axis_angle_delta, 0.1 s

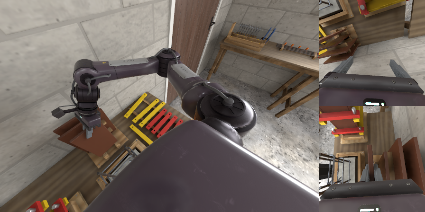R 469 5 295, -2 50 -87, 100 3 -1, 12. L 543 286 435, 24 -9 -97, 34 94 0, 110. Base. Camera 104 -56 755, 38 -46 -80, -77 -64 0

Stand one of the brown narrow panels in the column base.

right position: -1.7 1.9 2.3; rotation: 0.03 -0.04 1.00 8.5; gripper: 0.0
left position: 0.0 0.0 0.0; rotation: 0.83 0.56 0.08 0.1
base: 0.0 0.0 0.0
